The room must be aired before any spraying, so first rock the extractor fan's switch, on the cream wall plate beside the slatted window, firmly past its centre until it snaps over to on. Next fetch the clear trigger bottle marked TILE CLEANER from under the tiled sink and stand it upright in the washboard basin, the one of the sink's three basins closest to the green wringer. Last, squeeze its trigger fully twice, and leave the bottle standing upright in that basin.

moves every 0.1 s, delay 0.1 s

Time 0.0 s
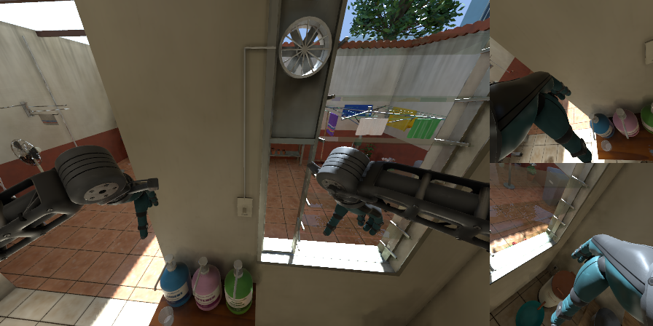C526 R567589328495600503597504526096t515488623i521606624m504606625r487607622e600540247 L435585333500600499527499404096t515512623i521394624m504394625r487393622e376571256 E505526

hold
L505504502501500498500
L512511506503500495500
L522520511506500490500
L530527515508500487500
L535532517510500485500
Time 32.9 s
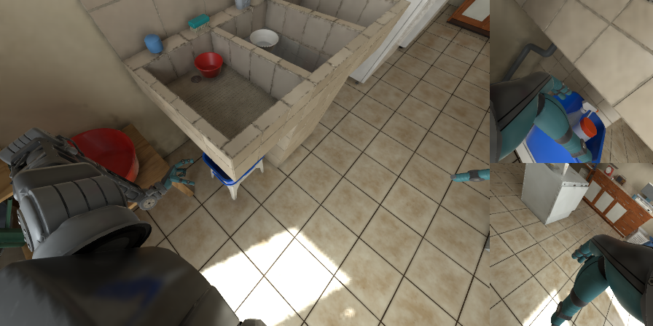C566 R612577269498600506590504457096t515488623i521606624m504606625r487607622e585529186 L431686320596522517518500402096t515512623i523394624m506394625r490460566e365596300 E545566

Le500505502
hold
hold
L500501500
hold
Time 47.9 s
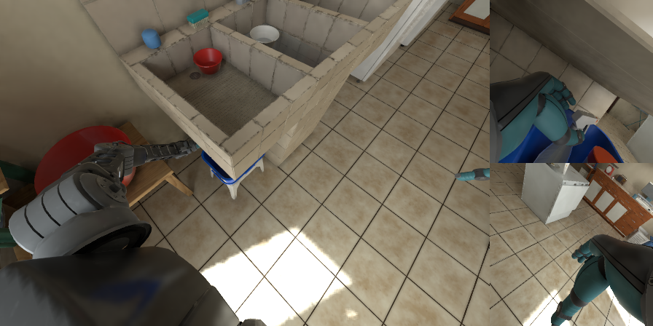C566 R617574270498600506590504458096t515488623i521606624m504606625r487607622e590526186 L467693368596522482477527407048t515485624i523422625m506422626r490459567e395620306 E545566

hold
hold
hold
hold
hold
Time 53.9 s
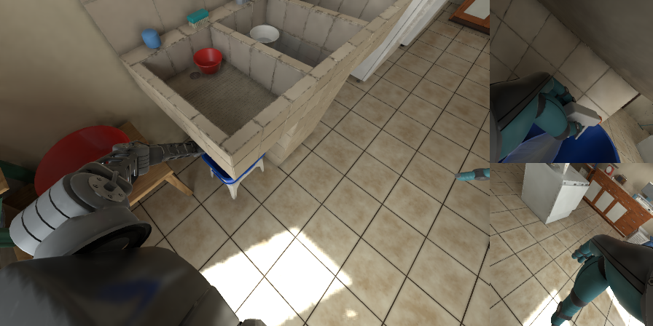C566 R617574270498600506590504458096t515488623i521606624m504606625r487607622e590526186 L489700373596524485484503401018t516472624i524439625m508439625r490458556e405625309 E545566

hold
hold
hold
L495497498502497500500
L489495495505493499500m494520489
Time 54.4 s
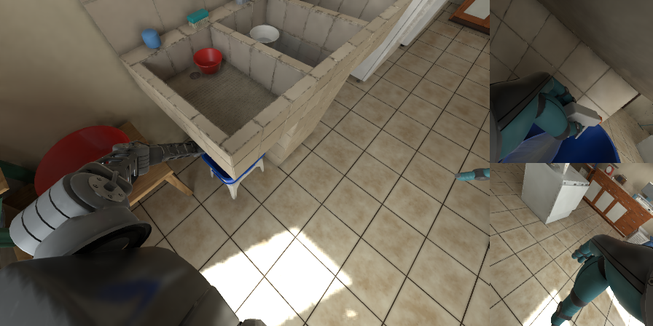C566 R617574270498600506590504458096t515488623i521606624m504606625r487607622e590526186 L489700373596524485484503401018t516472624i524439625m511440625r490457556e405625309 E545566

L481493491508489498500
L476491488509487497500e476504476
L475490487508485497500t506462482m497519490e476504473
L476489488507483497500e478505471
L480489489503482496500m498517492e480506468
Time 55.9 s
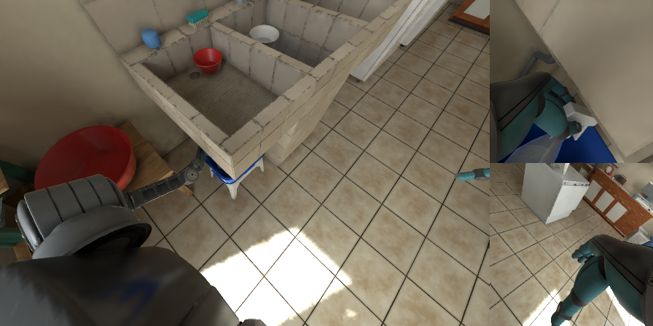C566 R617574270498600506590504457096t515488623i521606624m504606625r487607622e590526187 L462686356584525549549505413017t516471624i523438626m505440625r490457556e379627263 E545566

L489496487517509499500t505463483i498519492
L493498486517509498500
L494498486517509498500
L493497487516509499500
L492497489515508499500t502463483m500516492
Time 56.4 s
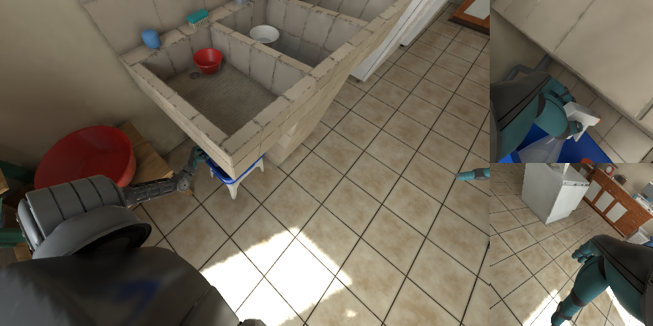C566 R617574270498600506590504457096t515488623i521606624m504606625r487607622e590526186 L457684349591511541536530412017t518472624i524438626m505441625r490457556e377624270 E545566

L495497490513506499500
L498497491510504499500
L500497495506502499500
Lt500462483m501514493
hold
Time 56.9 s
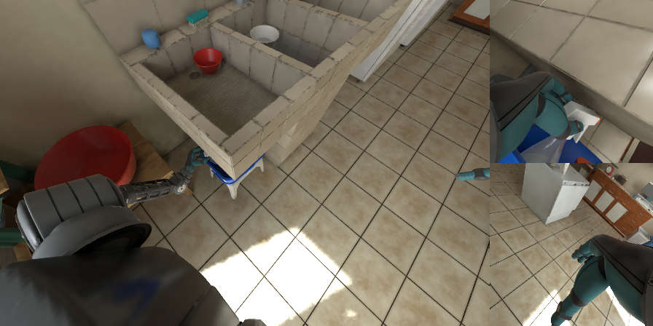C566 R617574270498600506590504457096t515488623i521606624m504606625r487607622e590526187 L455683344594503535530544415017t519472624i524438626m504441625r490457556e378625272 E545566

L500499501501500500500
Lt499463483
hold
hold
Lt498463483
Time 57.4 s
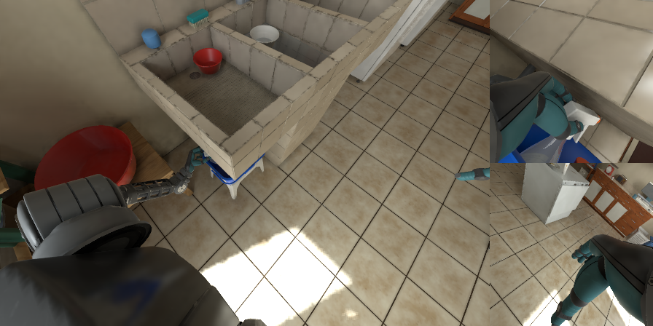C566 R617574270498600506590504458096t515488623i521606624m504606625r487607622e590526186 L455683344594503535530544415017t518472624i524438626m505441625r490457556e378625272 E545566

hold
hold
hold
hold
Lt497463483
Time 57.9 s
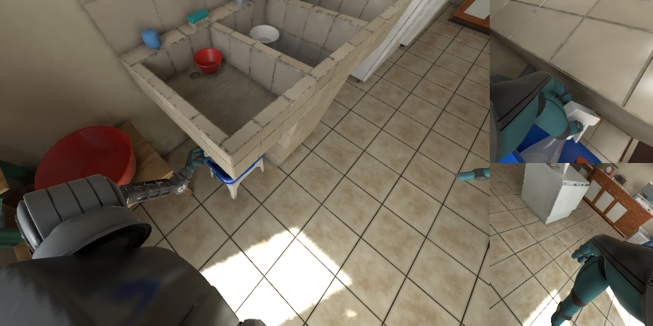C566 R617574270498600506590504458096t515488623i521606624m504606625r487607622e590526187 L455683344594503535530544415017t518472624i524438626m505441625r490457556e378625272 E545566

hold
hold
hold
hold
hold
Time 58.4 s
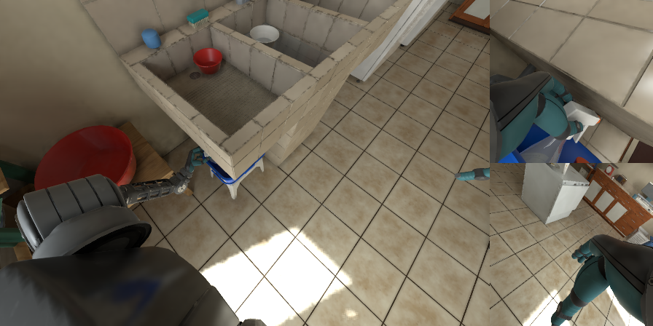C566 R617574270498600506590504458096t515488623i521606624m504606625r487607622e590526187 L455683344594503535530544415017t518472624i524438626m505441625r490457556e378625272 E545566

Lt496463483
hold
hold
hold
hold
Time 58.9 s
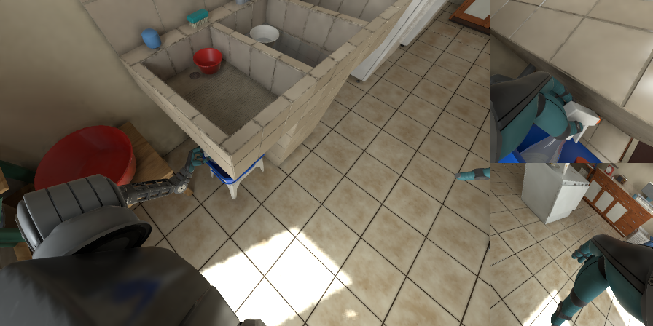C566 R617574270498600506590504458096t515488623i521606624m504606625r487607622e590526187 L455683344594503535530544415017t517472624i524438626m505441625r490457556e378625272 E545566

L499499501502500500500
Lt495463483
hold
hold
hold
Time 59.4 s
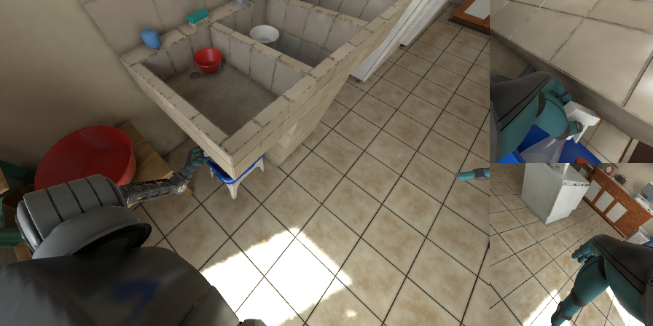C566 R617574270498600506590504458096t515488623i521606624m504606625r487607622e590526187 L455683344594503535530544415017t517472624i524438626m505441625r490457556e379625272 E545566

hold
hold
hold
Lt494463483
hold
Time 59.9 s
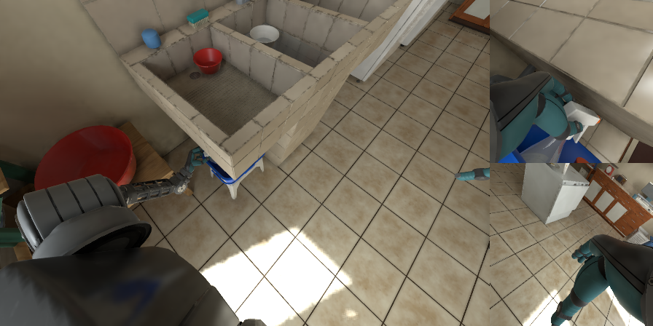C566 R617574270498600506590504458096t515488623i521606624m504606625r487607622e590526187 L455683344594503535530544415017t517472624i524438626m505441625r490457556e379625272 E545566

hold
hold
hold
hold
hold
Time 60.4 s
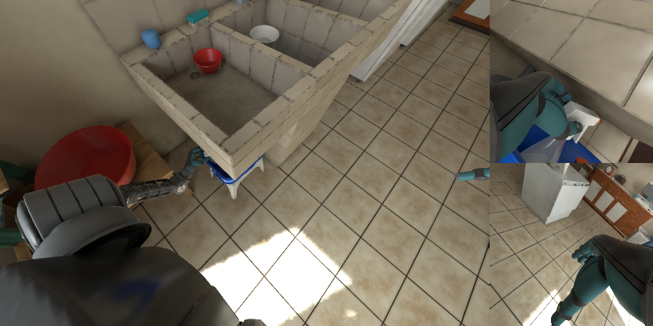C566 R617574270498600506590504458096t515488623i521606624m504606625r487607622e590526187 L455683344594503535530544415017t517472624i524438626m505441625r490457556e379625272 E545566

Lt493463483
hold
hold
hold
hold
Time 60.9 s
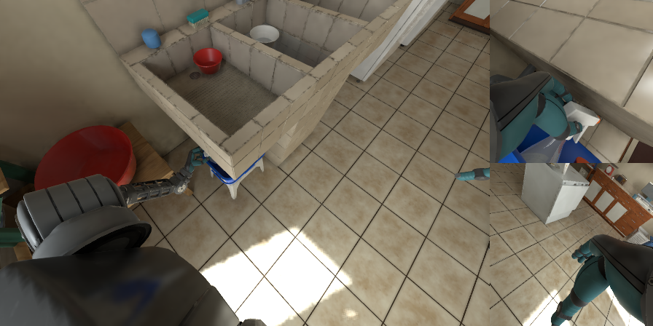C566 R617574270498600506590504458096t515488623i521606624m504606625r487607622e590526187 L455683344594503535530544415018t516472624i524438626m505441625r490457556e379625272 E545566

hold
hold
hold
hold
L500499501
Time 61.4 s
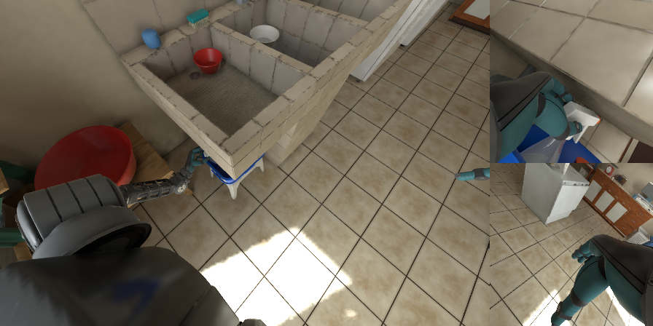C566 R617574270498600506590504458096t515488623i521606624m504606625r487607622e590526187 L455683344594503535530544415018t516472624i524438626m505441625r490457556e379625272 E545566

hold
hold
Lt492463483i497520492
hold
hold
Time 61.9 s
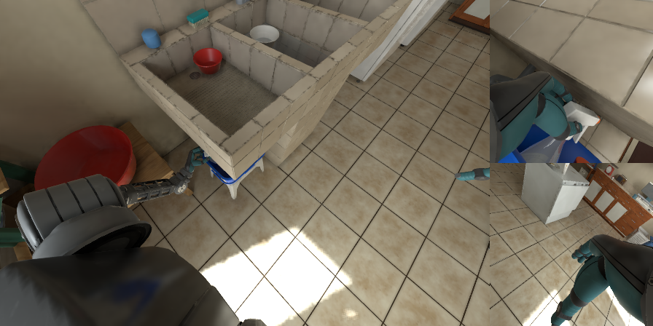C566 R617574270498600506590504458096t515488623i521606624m504606625r487607622e590526187 L455683344594503535530544415018t516472624i524438626m505441625r490457556e379625272 E545566

hold
hold
hold
L503500495502504502500
L506502489503509503500
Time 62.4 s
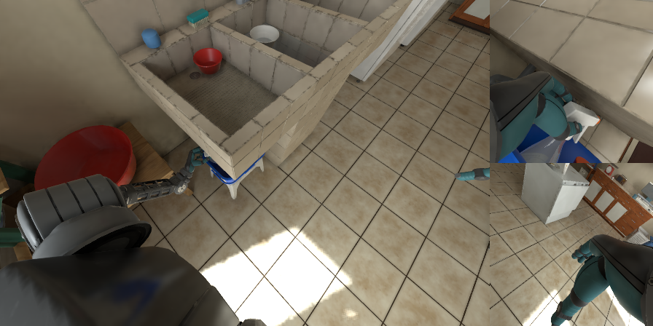C566 R617574270498600506590504458096t515488623i521606624m504606625r487607622e590526187 L455683344594503535530544415018t516472624i524438626m505441625r490457556e379625272 E545566

L504501485508510504500
L501499486514509503500
L499497485518508502500
L498495486519507501500
L497494486520505500500
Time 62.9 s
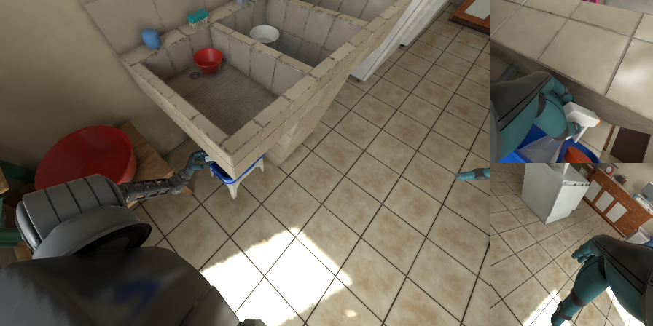C566 R617574270498600506590504457096t515488623i521606624m504606625r487607622e590526187 L457683336598504520514559421018t514472624i524438626m505440626r490457556e380625275 E545566

L497494487520504500500
L497494486520503501500
L498494485520502501500
L498494484520502501500
L498494484520502501500
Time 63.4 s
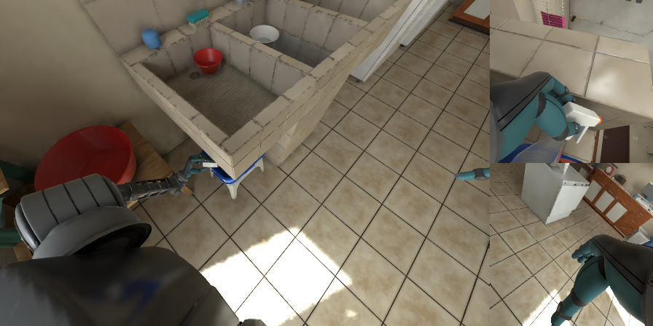C566 R617574270498600506590504458096t515488623i521606624m504606625r487607622e590526187 L455681328599499515509582443018t514472624i524438626m505440626r490457556e382628276 E545566

L498491484520502501500
L497489483520501502500
L497488483518501503500
L498488484514501503500
L499492490509500502500
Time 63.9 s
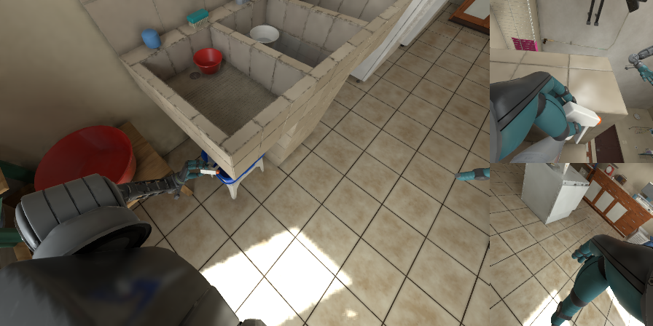C566 R617574270498600506590504458096t515488623i521606624m504606625r487607622e590526186 L455677320599499512505594467018t514472624i524438626m505440626r490457556e380626275 E545566

L500496496
hold
hold
Lt495463483i496521491
L499499501502500499500
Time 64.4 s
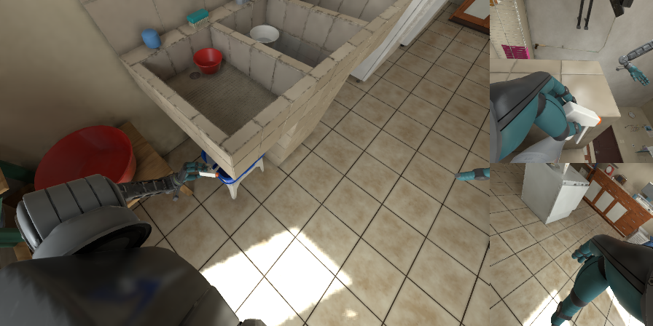C566 R617574270498600506590504458096t515488623i521606624m504606625r487607622e590526187 L454675317599501512503596473018t515472624i524438626m505440626r490457556e378624275 E545566

hold
hold
hold
hold
hold
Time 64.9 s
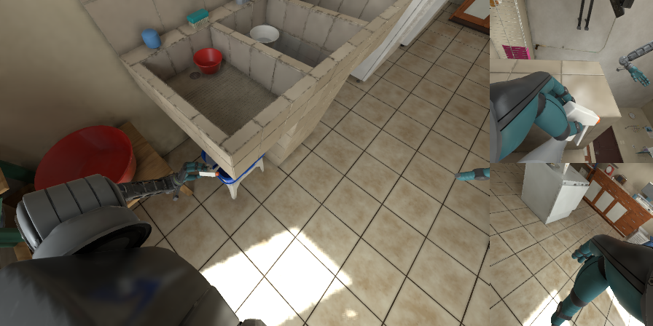C566 R617574270498600506590504457096t515488623i521606624m504606625r487607622e590526187 L454675317599500512503596473018t517472624i523437626m505442625r490457556e378624275 E545566

hold
L500499500
Lt491463483i498523490m501513493
hold
hold
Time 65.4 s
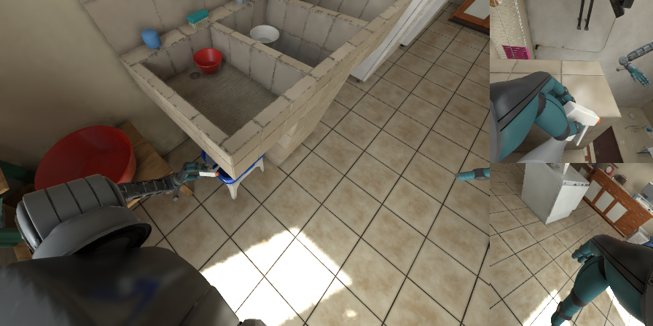C566 R617574270498600506590504458096t515488623i521606624m504606625r487607622e590526186 L454675317599500512503596473018t517472624i524437626m505442625r490457556e378624275 E545566

Li494519492m499511494
hold
hold
hold
hold
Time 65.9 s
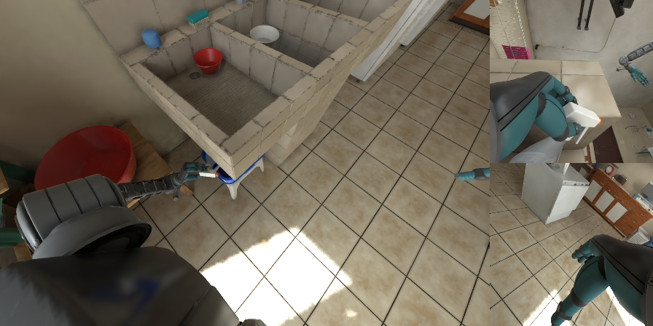C566 R617574270498600506590504458096t515488623i521606624m504606625r487607622e590526186 L454675317599500512503596473018t514473624i525439625m507441625r490457556e378624275 E545566

L500499501503500499500t495462483i495519492
hold
hold
Li498521491
hold
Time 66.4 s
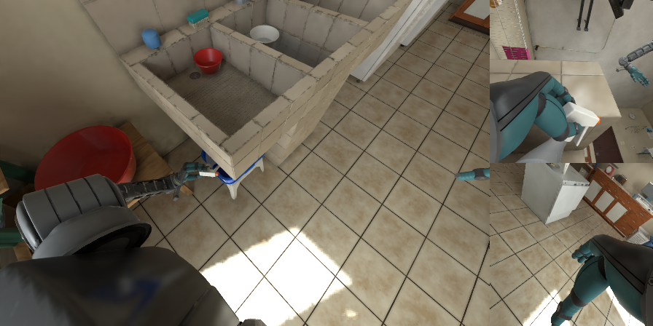C566 R617574270498600506590504458096t515488623i521606624m504606625r487607622e590526186 L454675317599500512503596474018t515473624i522438626m507442625r490457556e379625275 E545566

hold
hold
hold
hold
hold
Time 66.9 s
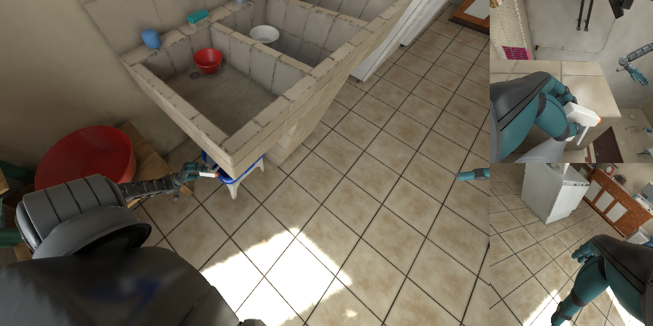C566 R617574270498600506590504458096t515488623i521606624m504606625r487607622e590526186 L454675317599500512503596474018t516473624i526439625m507442625r490457556e379625275 E545566

hold
hold
hold
hold
hold
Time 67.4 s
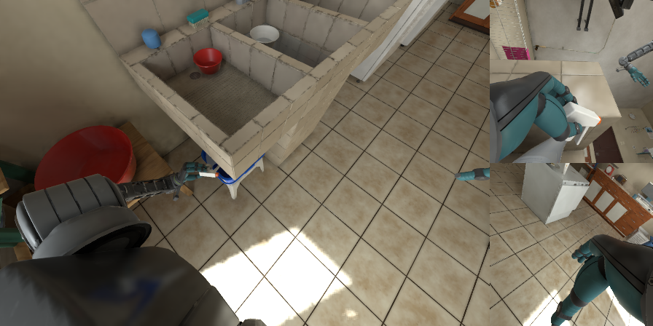C566 R617574270498600506590504458096t515488623i521606624m504606625r487607622e590526186 L454675317599500512503596474018t516473624i526438625m507442625r490457556e379625275 E545566

hold
hold
hold
Lt495461483m499510495
hold
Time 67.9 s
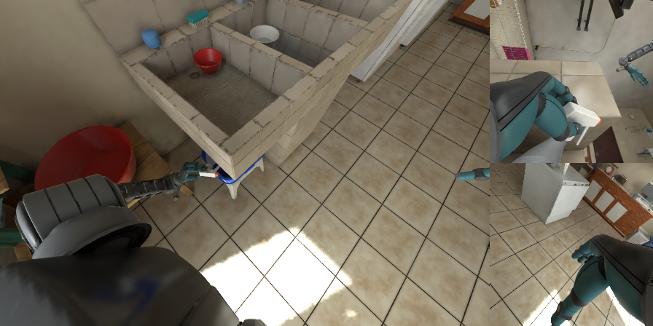C566 R617574270498600506590504458096t515488623i521606624m504606625r487607622e590526186 L454675317599500512503596474018t516473624i526438625m507442625r490457556e379625275 E545566

hold
L498494492501501502500
L495488484500502503500
L490482475498503504500
L488479471497502505500
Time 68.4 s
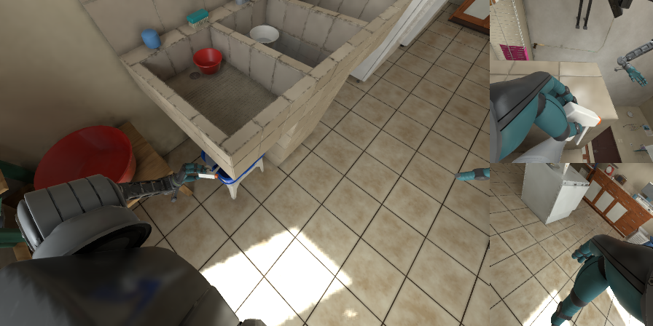C566 R617574270498600506590504458096t515488623i521606624m504606625r487607622e590526186 L453672313599503510500596472018t516473624i526438626m507441625r490457556e373618274 E545566

L487475470495502505500
L487473472493502504500e475457502
L488471478491502503500
L490471483490501502500e485455521
L494472488488501500500e499458551
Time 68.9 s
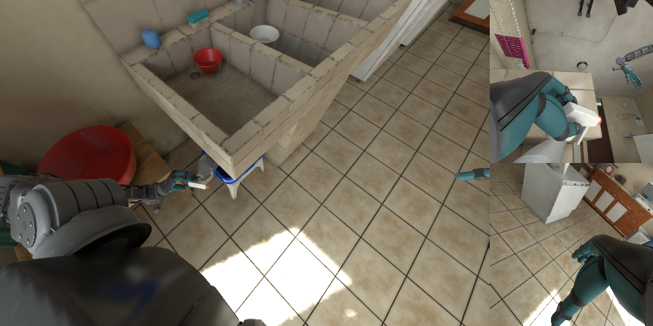C566 R617575270498600506590504458096t515488623i521606624m504606625r487607622e590526187 L447660300599513506491590458018t516473624i526438625m507441625r490457556e361597276 E545566

L496476493487501500500e515462573
L497479499487500501500e523468569
L498482501486500501500e523474552
L499483500484500501500t497462483i494521490m499511495e524478543
L500486501482500501500e524480537
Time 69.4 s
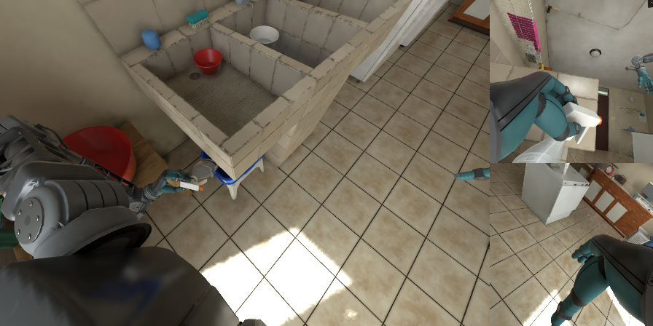C566 R617575270498600506590504458096t515488623i521606624m504606625r487607622e590526186 L445650297599517502488577438018t514473624i526439625m507441625r490457556e368583302 E545566

L502489504482500502500e523482531
L503491506482500502500t502462484i499522491m499513494e521484525
L503492506482500502500e521484523
L503493506482500502500e519482520
Re500499500 L503494507482500503500e518482516
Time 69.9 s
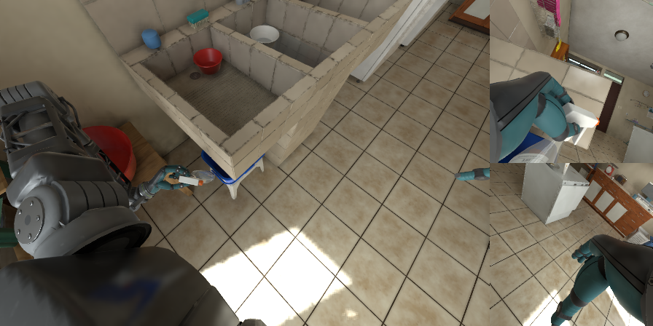C566 R617575270498600506590504457096t515488623i521606624m504606625r487607622e590526186 L446645299598521496486549414018t511472624i520438625m507440626r490457556e382572320 E545566

Re499499500 L503495507481500503500e516480513
L503496507481500503500e516479512
L503497507482500503500e515479511
L503497507483500503500t506463485m499515494e513479508
L503497505486500502500e509482505
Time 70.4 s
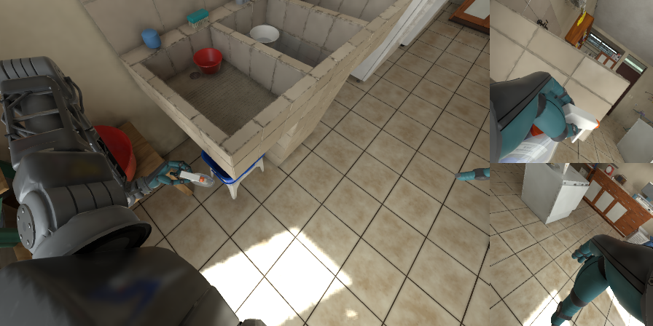C566 R617574270498600506590504457096t515488623i521606624m504606625r487607622e590525186 L447643301597523489484520403017t507472623i520439625m507439626r490457556e389564325 E545566

L502498504490500501500t511463485i500520491m499516492e506487503
L501499502494500501500e503492501
hold
Lt512463484m497517492
hold
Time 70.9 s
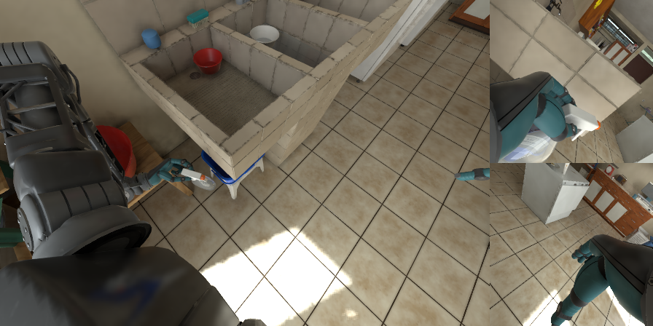C566 R617574270498600506590504458096t515488623i521606624m504606625r487607622e590526186 L448643303596524485484503401017t507471623i522440625m508439626r490457556e391558326 E545566

hold
Lt513463484
hold
hold
Lt513462484
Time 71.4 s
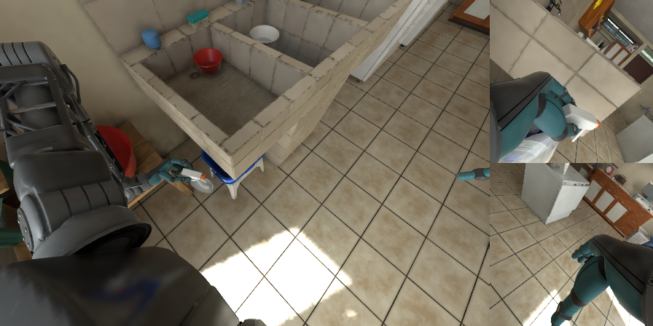C566 R617574270498600506590504457096t515488623i521606624m504606625r487607622e590526186 L448643303596524485484504401017t509472624i522440625m505439626r490457556e391558326 E545566

hold
L500499500499500500500
hold
hold
L499499501t512461483
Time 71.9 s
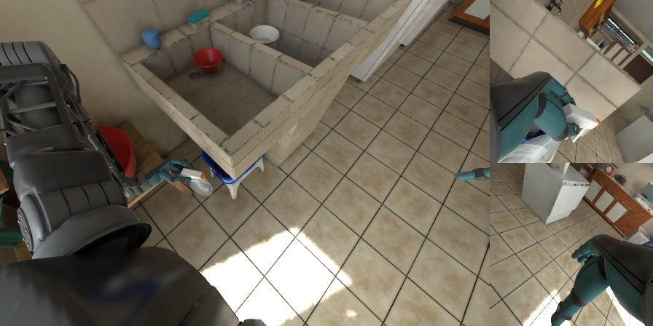C566 R617574270498600506590504457096t515488623i521606624m504606625r487607622e590526186 L448643303596524485484503401018t511473624i522440625m505440626r490457556e392558326 E545566

hold
hold
hold
hold
hold
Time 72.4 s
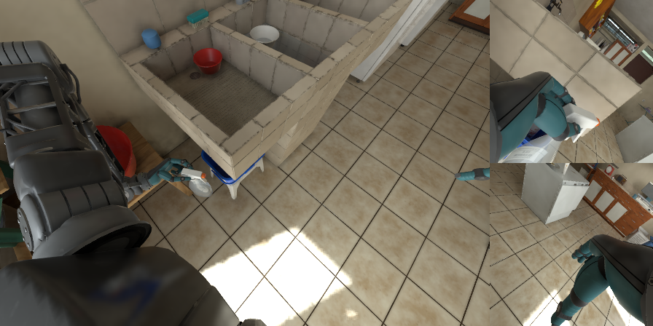C566 R617574270498600506590504458096t515488623i521606624m504606625r487607622e590526186 L448643303596524485484503401018t513473624i522439625m505440625r490457556e392558326 E545566

hold
hold
L500499500
R500497500 L500497500
R500494500e501496500 L500493500e501493501
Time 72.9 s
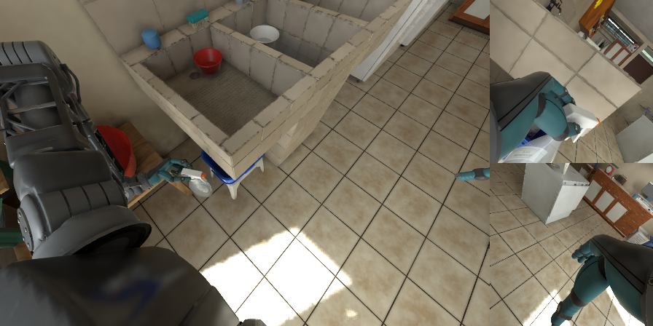C566 R617574270498600506590504458096t515488623i521606624m504606625r487607622e590526186 L448643303596524485484503401018t513473624i522439625m505440625r490457556e392558327 E545566

R500490500e501491500 L500489500e501489501
R500487501e501486500 L500486501t512461483m500515493e500486500
R500484500e501483500 L500483501e500483500
R500480500e501480500 L500479501e500479500
R500477500e500478500 L500476500e500476500
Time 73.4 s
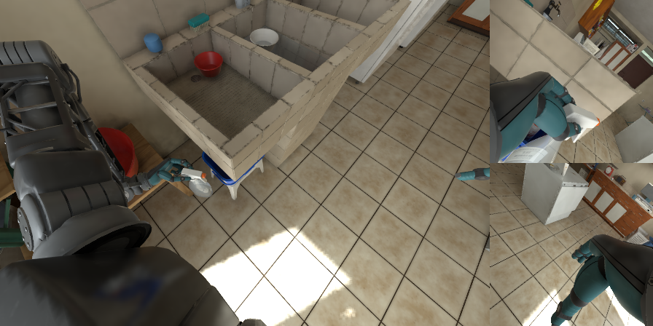C566 R612571269498600506590504457096t515488623i521606624m504606625r487607622e585522186 L444640303596524484483503402018t513473624i522439625m505441625r490457556e388554327 E545566

R500474501e499477500 L500474500e503474501
R500472500e499476500 L500472500e505473502
R500474500e499476500 L499474501e504474502
R500477500e500477500 L499476501e501477501
R500478500e500478501 L500477500e500477500
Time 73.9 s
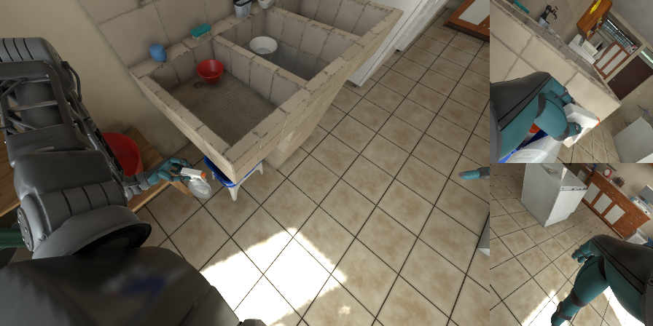C566 R612568268498600506590504457096t515488623i521606624m504606625r487607622e584520184 L443637302596524484483503402018t514473624i522439625m505441625r490457556e388551327 E545566

R500478500e500478500 L500476500e501477500
R500479500e500479500 L500478500e500478500
R500479501e500479500 L500478500e501478500
R500479501e500479500 L500479500e500479500
R500479500e500478500 L500478500e500478500
